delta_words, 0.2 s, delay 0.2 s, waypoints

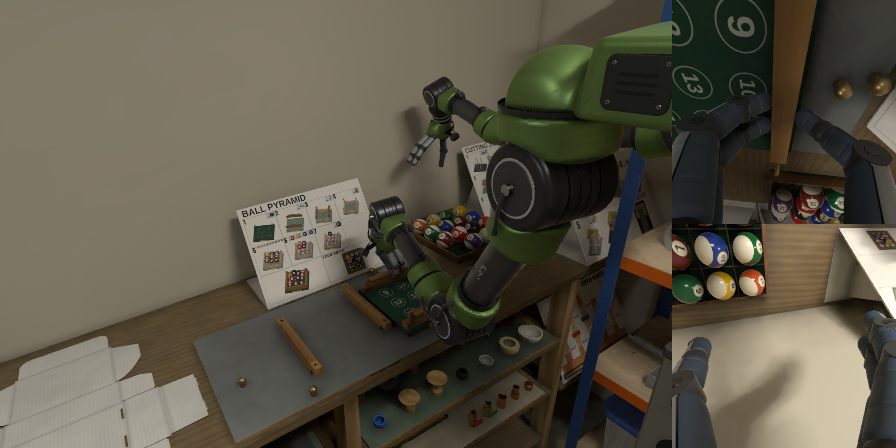R 277 452 1401, -35 94 -1, -77 -30 -56, 126, tips 0 -75 146, 12 74 147, -12 74 147. L 118 672 1088, 25 96 9, -49 5 87, 20, tips 0 19 144, 12 -18 147, -12 -19 146. Base. Camera 741, -3 43 90, 100 8 0

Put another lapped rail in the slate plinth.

R right 0 cw 1m500500500 L left 40 up 50 near 40 tipnear 1 ccw 15 tipleft 2 open 29t500514501i500485500m500486500 B501501500
